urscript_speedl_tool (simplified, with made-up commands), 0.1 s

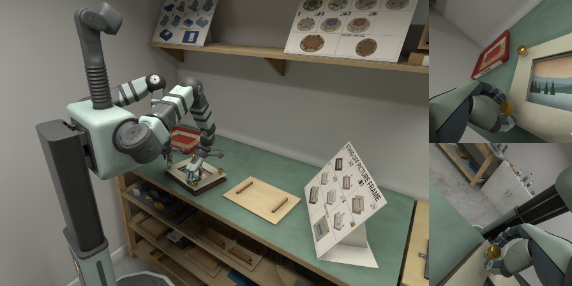R -91 688 1026, 0 100 0, -68 0 -73, 36, tips 13 15 104, 20 64 106, 5 64 105, -8 34 55. L -232 686 1185, 0 100 1, 13 1 -99, 36, tips 13 -15 105, 20 -64 105, 5 -63 105, -8 -34 55. Base. Camera 1617, 0 43 90, 100 1 0

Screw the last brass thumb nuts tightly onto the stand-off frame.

right: speedl(in_tool([0.000, 0.000, 0.000, 0.00, 0.00, 0.00]), a=5)
right: rq_move(150)
right: set_thumb([0.002, 0.021, 0.000])
right: set_index([0.000, -0.029, 0.000])
right: set_middle([0.000, -0.019, 0.000])
right: set_ring([0.000, 0.000, 0.000])
left: speedl(in_tool([0.000, 0.000, 0.000, 0.00, 0.00, 0.00]), a=5)
left: rq_move(152)
left: set_thumb([0.000, -0.029, 0.000])
left: set_index([0.000, 0.019, 0.000])
left: set_middle([0.000, 0.021, 0.000])
left: set_ring([0.000, 0.000, 0.000])
set_base([0.000, 0.000, 0.00])
